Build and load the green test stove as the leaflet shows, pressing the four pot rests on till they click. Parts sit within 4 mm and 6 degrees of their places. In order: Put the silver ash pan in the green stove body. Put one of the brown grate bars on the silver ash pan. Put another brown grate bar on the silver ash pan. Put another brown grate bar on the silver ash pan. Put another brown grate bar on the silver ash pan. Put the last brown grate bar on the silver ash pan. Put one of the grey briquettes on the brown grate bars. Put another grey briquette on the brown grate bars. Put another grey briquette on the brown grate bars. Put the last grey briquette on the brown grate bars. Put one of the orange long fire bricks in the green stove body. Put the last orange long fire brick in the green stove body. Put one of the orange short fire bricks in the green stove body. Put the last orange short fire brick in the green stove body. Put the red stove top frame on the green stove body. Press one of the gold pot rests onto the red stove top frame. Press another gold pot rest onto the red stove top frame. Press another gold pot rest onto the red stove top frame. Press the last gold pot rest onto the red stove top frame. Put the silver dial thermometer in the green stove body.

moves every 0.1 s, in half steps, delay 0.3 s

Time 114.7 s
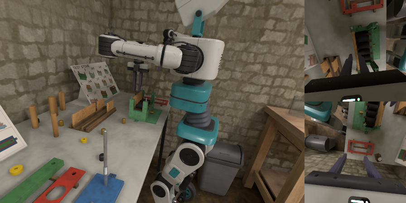C521 R528543539500600500403500523068e591484578 L482570482500600500597500476022e458504411

L415514443500500500504
L415518443
L415516443
L415516443498500502500
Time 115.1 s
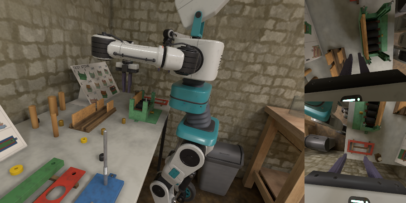C521 R527543539500600500403500523068e591485578 L466571471501600501597499476022e456506396

L415516443
L415516443
L415516443500498502503
L417516443
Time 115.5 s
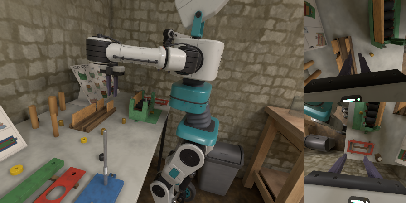C521 R527543539500600500403500523068e591485578 L449574460501600500597499476026e457508384

L419514445e502498488
L433514455
L451518469
L473526482
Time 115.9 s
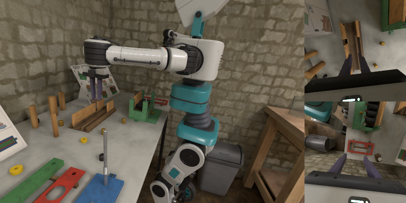C521 R528543539500600500403500523068e591485578 L428578446500600500597500477026e458510377

L491526495
L500518500
hold
hold
